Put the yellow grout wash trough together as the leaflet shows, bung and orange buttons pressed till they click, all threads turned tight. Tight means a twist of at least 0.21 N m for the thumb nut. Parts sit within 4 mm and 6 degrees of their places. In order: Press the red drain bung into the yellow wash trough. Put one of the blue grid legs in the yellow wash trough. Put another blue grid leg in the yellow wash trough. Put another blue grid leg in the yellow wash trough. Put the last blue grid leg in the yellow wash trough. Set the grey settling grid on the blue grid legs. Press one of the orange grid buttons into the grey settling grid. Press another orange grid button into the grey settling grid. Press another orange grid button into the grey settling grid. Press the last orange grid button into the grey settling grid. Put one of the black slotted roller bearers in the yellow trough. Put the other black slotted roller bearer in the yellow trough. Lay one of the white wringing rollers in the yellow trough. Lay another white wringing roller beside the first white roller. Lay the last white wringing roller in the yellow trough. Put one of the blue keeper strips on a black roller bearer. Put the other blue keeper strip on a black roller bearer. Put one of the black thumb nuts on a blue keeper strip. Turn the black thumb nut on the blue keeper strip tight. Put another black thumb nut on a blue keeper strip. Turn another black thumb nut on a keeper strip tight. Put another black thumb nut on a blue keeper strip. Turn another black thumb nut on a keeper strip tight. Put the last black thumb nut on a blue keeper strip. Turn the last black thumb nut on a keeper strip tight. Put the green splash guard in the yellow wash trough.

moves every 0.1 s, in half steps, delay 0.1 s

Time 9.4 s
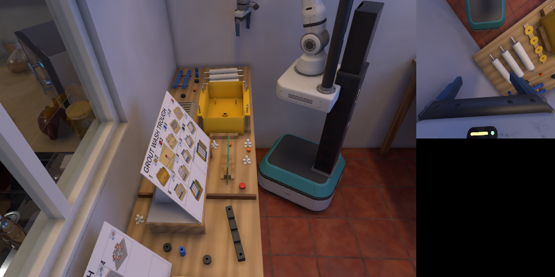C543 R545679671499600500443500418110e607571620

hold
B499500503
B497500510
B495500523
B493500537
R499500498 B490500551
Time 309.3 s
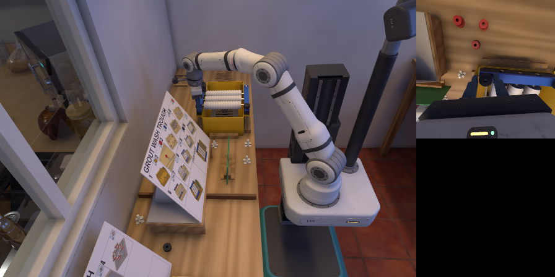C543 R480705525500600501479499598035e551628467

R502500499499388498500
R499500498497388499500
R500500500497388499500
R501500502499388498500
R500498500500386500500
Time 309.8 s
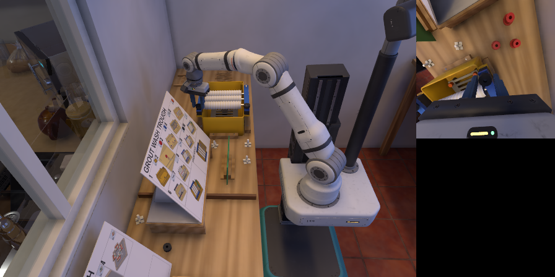C543 R480705525500600501402500521035e551628467

R499498498500386500500
R502500499499388498500
R500500500499388498500
R500500500499388498500
R500500500499388498500
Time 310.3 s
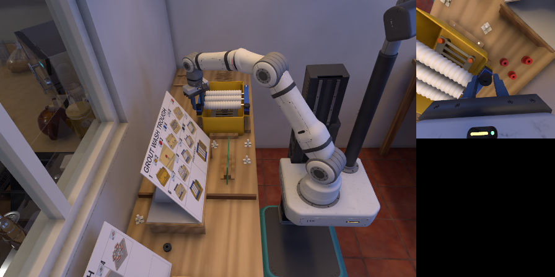C543 R480705525500600501426501433035e551628467

R500500500499388498500
R500500500499388498500
R500498500499388498500
R500498500499388498500
R500500500499388498500
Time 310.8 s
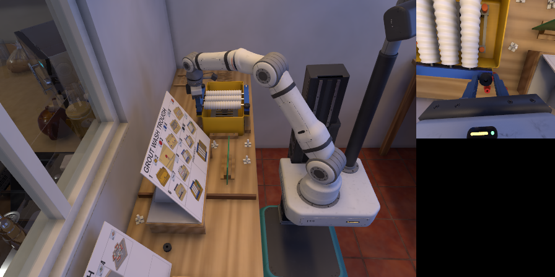C543 R480705525500600501521501402035e551628467

R500500500497388499500
R499500498497388499500
R500500500500388500500
R502500499500388500500
R502498499499388498500
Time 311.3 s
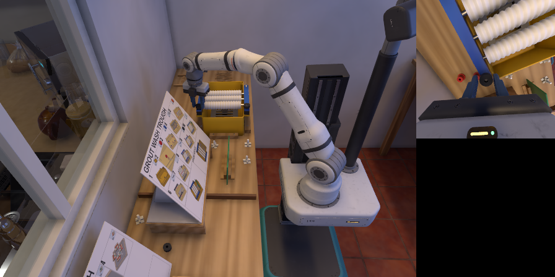C543 R480705525500600501598500479035e551628467

R500500500499394498500
R499500498500434500500
R500500500500476500465
R500500500
hold
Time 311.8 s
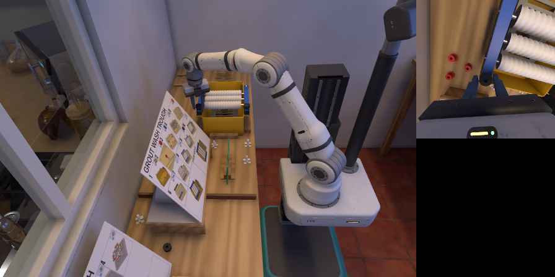C543 R480705525500600501596499529029e551628467

hold
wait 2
R500502500501546502500
R500502500501592502500
R500502500501612502500
R500502500501614502500
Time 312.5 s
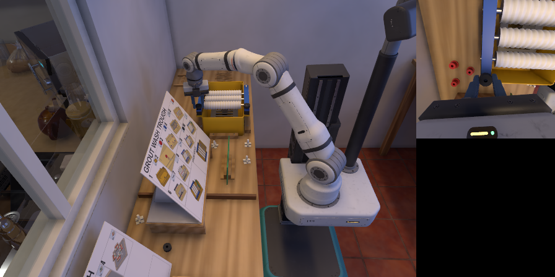C543 R480705525500600501600500497028e551628467

R500502500501614502500
R500502500504614502500
R498502501504614502500
R498502501503614501500
R498500501503612501500
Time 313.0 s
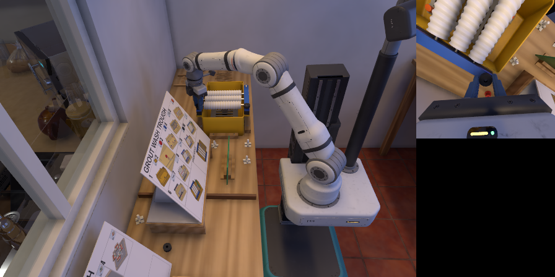C543 R480705525500600500537500407028e551629467

R498500501503612501500
R498500501503614501500
R498500501504614500500
R498500501504612500500
R498500501504612500500
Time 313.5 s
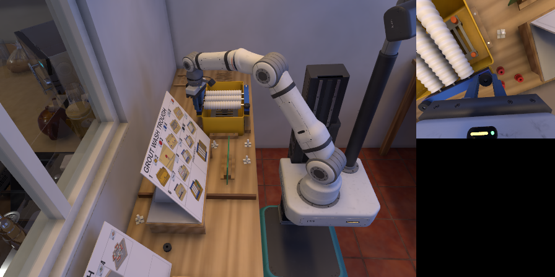C543 R480705525500600500447500415028e551629468

R498500501504614500500
R498500501504614500500
R498500501503612501500
R498500501503612501500
R498500501503612501500
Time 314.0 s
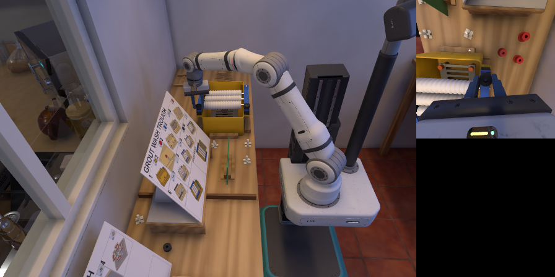C543 R480706525500600501400500504028e551628467

R500500500503612501500
R500500500501612502500
R500500500503612501500
R500500500503614501500
R500500500504614502500
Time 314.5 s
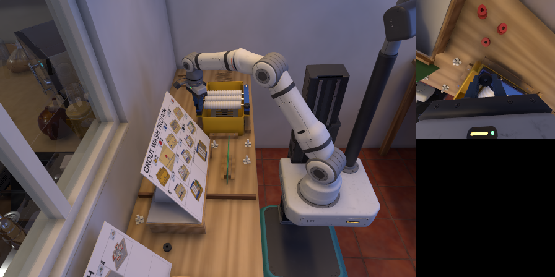C543 R480706525501600500453500588028e551629467

R500500500504612502500
R500500500503604501500
R500500500502566499500
R500500500502524499510
R500500500502504499506
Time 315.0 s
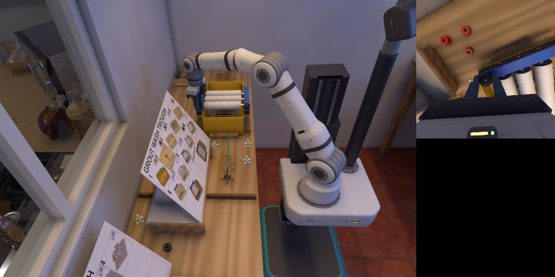C543 R480706525500600500540500591028e551628467

hold
hold
R500498500502492499500
R500498500500456500500
R500500500500418500500
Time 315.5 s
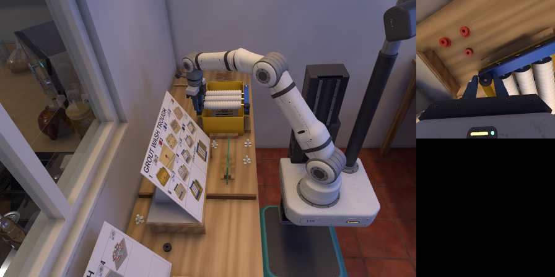C543 R480706525500600501537499593034e551628467

R500500500500400500500
R500500500499396498500
R500500500499394498500
R500500500499394498500
R500498500499396498500
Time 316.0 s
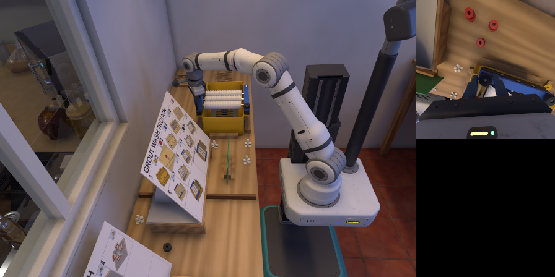C543 R480706525500600501455499589034e551628467

R500498500497396499500
R500500500497396499500
R500500500500396500500
R499500498500394500500
R501500497499394498500
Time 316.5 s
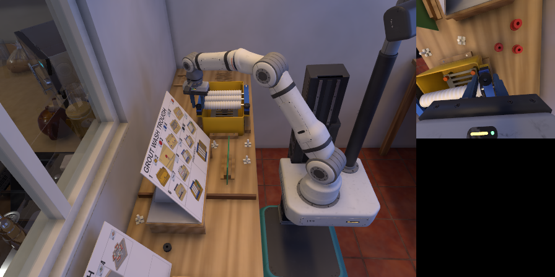C543 R480706525500600501401500513034e551628467

R500500500499396498500
R500500500499396498500
R500500500499396498500
R500500500499394498500
R500500500499394498500
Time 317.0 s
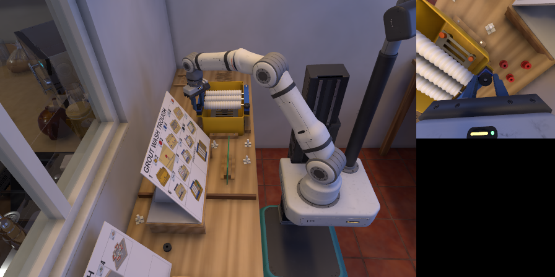C543 R480706525500600501441501419034e551628467

R500500500497396499500
R500498500497396499500
R500498500500396500500
R502500499500396500500
R502500499499394498500
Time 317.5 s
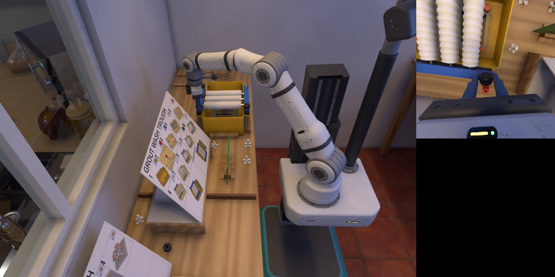C543 R480706525500600501534501406034e551628467

R500500500499394498500
R500500500500396500500
R500500500500396500500
R500498500499396498500
R499500498499394498500
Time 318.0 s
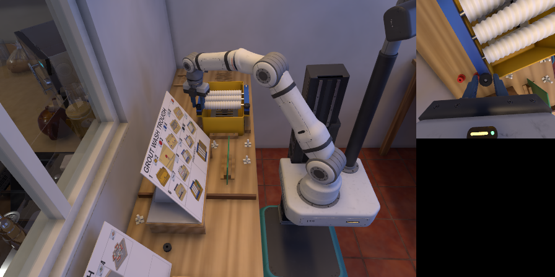C543 R480706525500600501594501466034e551628467

R500500500499402498500
R500500500500438500500
R500500500500478500466
hold
R500500500
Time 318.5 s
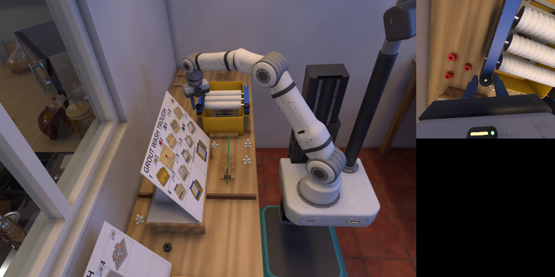C543 R480706525500600501595499532034e551628467

hold
hold
hold
R500502500500542500500
R500502500501586502500
R500502500501602502500
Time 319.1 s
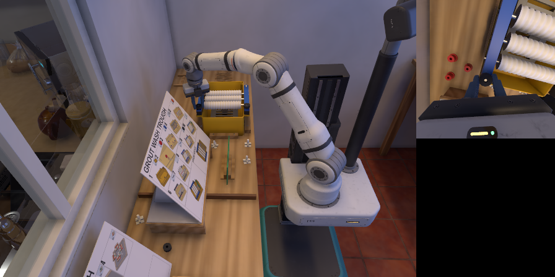C543 R480706525501600501598499520028e551628467

R500500500501604502500
R500500500501604502500
R500500500502604503500
R498500501504604502500
R498500501503604501500
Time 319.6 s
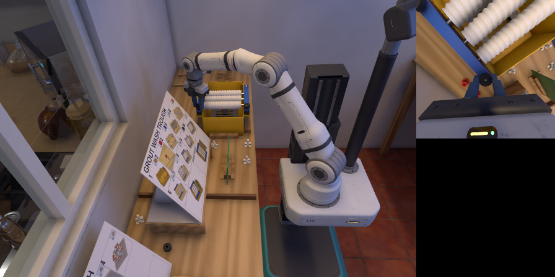C543 R480706525500600500573500432028e551628467

R498500501503602501500
R498500501503602501500
R498500501503604501500
R498500501504604500500
R498500501504604500500
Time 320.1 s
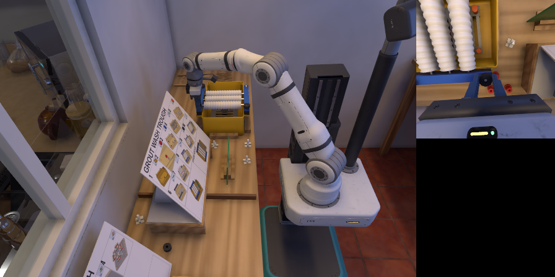C543 R480706525500600499486499401028e551629468

R498500501504604500500
R498500501504604500500
R498500501504602500500
R498500501504602500500
R498500501503604501500
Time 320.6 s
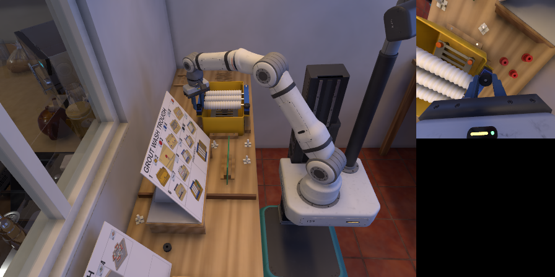C543 R480706525500600500411500455028e551628467

R498500501502604499500
R498500501502604499500
R500500500503604501500
R500500500503604501500
R500500500503604501500
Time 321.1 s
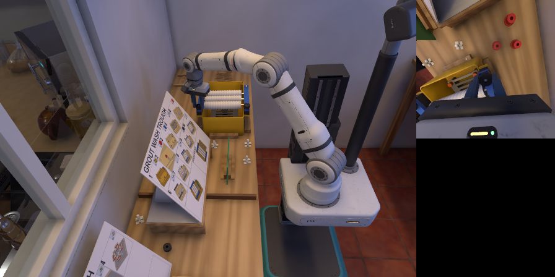C543 R480706525500600500412500547028e551628467

R500500500503600501500
R500500500501566502500
hold
R500500500500506500500
hold
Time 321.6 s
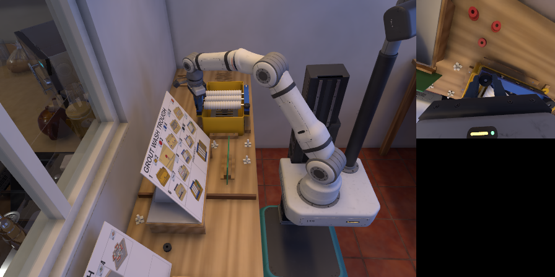C543 R480706525500600501458499591028e551628467

R500500500500506500500
R500500500500526500500
R500500500500544500500
R500500500500534500500
hold
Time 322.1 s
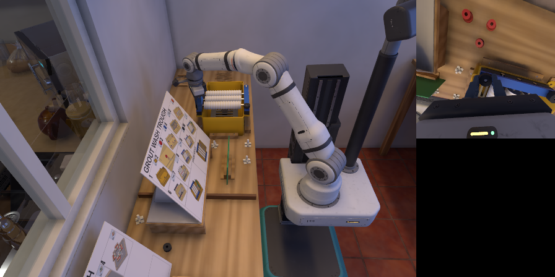C543 R480706525500600501475500597027e551628467

hold
R500500500502504499510
R500500500502504499508
hold
hold
hold
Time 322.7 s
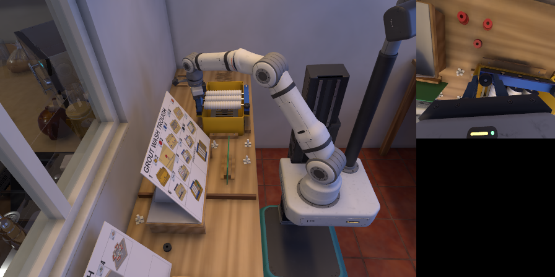C543 R480706525500600501480499598035e551628467

hold
R502470496500498500500
R507442489500490500500
R520444467501468497500
R534466443500444496505
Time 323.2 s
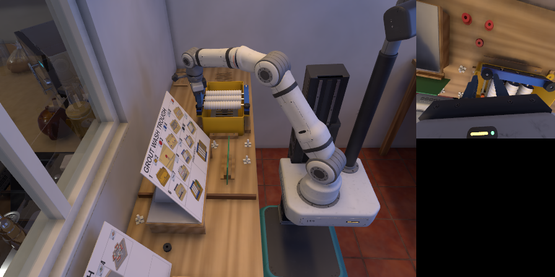C543 R481698524500600501474499597035e552627466

R546488424501426495500
R553502413503416494500
R556514409505412493500
R555520412503412494500
R552520419504418495500
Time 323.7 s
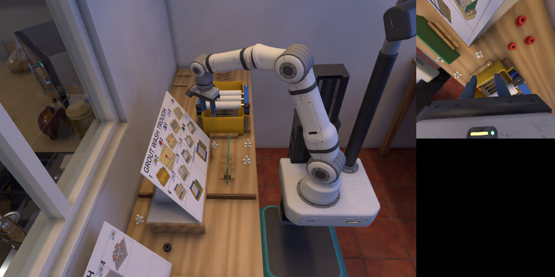C543 R494698502503600507416499555040e566615450

R545518427505426497500
R534514443503444498500
R522510462501462497500
R510506482501482497500
R503500494500494500500
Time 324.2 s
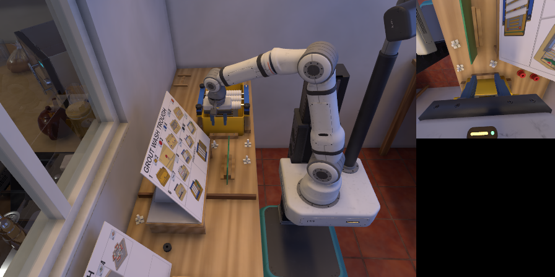C543 R504702487501599512400500504040e580608438

hold
hold
hold
B506500499
B516500498
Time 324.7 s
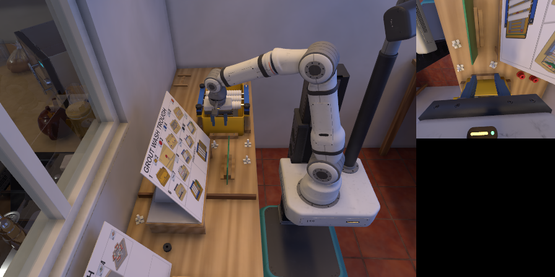C543 R504702486500599512400500503040e580608437

B526500497
B535500495
B543500492
B550499490
B555499488
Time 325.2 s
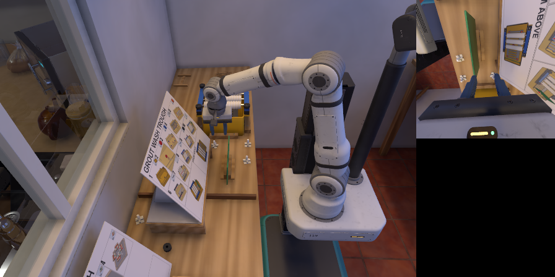C543 R503702469500599512400500504040e579608423

B556499489
B556500489
B553499489
B547499488
B540499490
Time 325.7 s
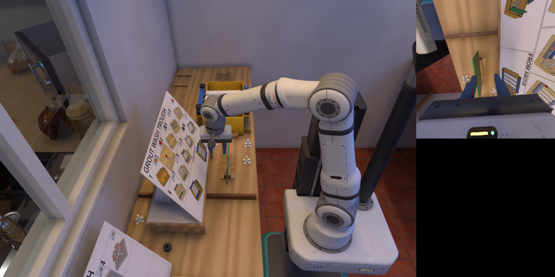C543 R501702442501599512400500506040e576608394

B531499492
B521499494
B510499496
B507499498
B514499499
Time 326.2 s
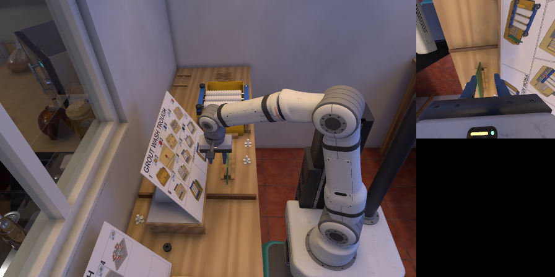C543 R501702432501599512400500508040e575608380

B525499501
B534499503
B542500506
B549500508
B554500510
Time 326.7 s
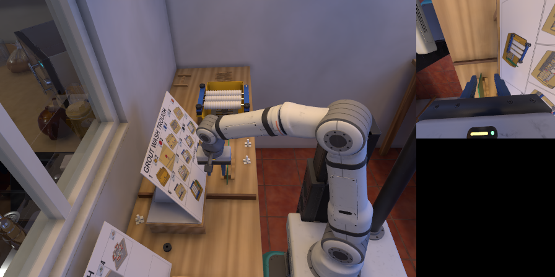C543 R499702415501599512400500508040e573608366

B556501512
B555501513
B553501512
B548501512
B541501511
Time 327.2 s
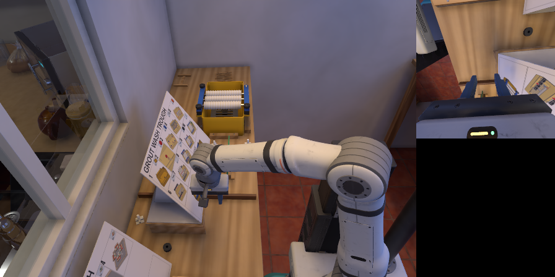C543 R495702385501599512400500506040e570608337

B532501510
B522501508
B511501506
hold
hold
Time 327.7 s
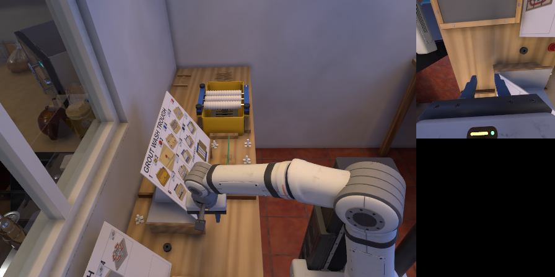C543 R493702371501599512400500505040e568608322

hold
R466510490 B500500500
R432520482500498500500
R411528475
R411532475500498500500
